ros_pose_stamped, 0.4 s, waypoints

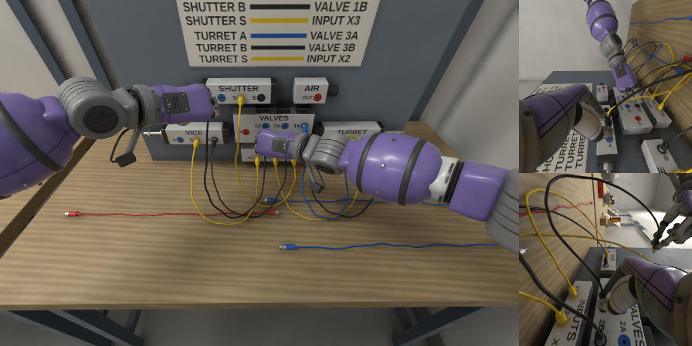R 677 -18 127, 83 12 -55, -1 98 20, 1, tips 15 36 124, 16 59 126, 7 44 64, -10 42 56. L 619 112 261, 83 -11 -55, -1 98 -20, 1, tips 15 -35 124, 16 -59 126, 6 -45 64, -10 -43 57. Base. Head 0 45. Camera 164 0 528, 71 0 -70, 0 -100 0
right_pose: {position: {x: 0.6770, y: -0.0179, z: 0.1271}, orientation: {x: 0.043, y: 0.878, z: 0.091, w: 0.468}}
right_gripper: {position: 0.0011}
right_thumb: {thumb_x: 0.0151, thumb_y: 0.0356, thumb_z: 0.1244}
right_index: {index_x: 0.0156, index_y: 0.0590, index_z: 0.1261}
right_middle: {middle_x: 0.0067, middle_y: 0.0443, middle_z: 0.0641}
right_ring: {ring_x: -0.0102, ring_y: 0.0425, ring_z: 0.0564}
left_pose: {position: {x: 0.6189, y: 0.1122, z: 0.2608}, orientation: {x: -0.049, y: 0.879, z: -0.086, w: 0.467}}
left_gripper: {position: 0.0015}
left_thumb: {thumb_x: 0.0146, thumb_y: -0.0352, thumb_z: 0.1243}
left_index: {index_x: 0.0157, index_y: -0.0587, index_z: 0.1260}
left_middle: {middle_x: 0.0065, middle_y: -0.0447, middle_z: 0.0639}
left_ring: {ring_x: -0.0099, ring_y: -0.0431, ring_z: 0.0567}
base: {forward: 0.0000, left: 0.0000, turn_left: 0.000}
head: {pan: 0.000, tilt: 0.780}

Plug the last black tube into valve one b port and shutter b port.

right_pose: {position: {x: 0.6870, y: -0.0185, z: 0.1272}, orientation: {x: 0.035, y: 0.878, z: 0.095, w: 0.467}}
right_gripper: {position: 0.0000}
right_thumb: {thumb_x: 0.0161, thumb_y: 0.0431, thumb_z: 0.1222}
right_index: {index_x: 0.0167, index_y: 0.0514, index_z: 0.1238}
right_middle: {middle_x: 0.0066, middle_y: 0.0444, middle_z: 0.0643}
right_ring: {ring_x: -0.0102, ring_y: 0.0424, ring_z: 0.0565}
left_pose: {position: {x: 0.6190, y: 0.1121, z: 0.2605}, orientation: {x: -0.049, y: 0.879, z: -0.086, w: 0.466}}
left_gripper: {position: 0.0006}
left_thumb: {thumb_x: 0.0156, thumb_y: -0.0425, thumb_z: 0.1222}
left_index: {index_x: 0.0168, index_y: -0.0508, index_z: 0.1238}
left_middle: {middle_x: 0.0064, middle_y: -0.0448, middle_z: 0.0641}
left_ring: {ring_x: -0.0099, ring_y: -0.0431, ring_z: 0.0568}
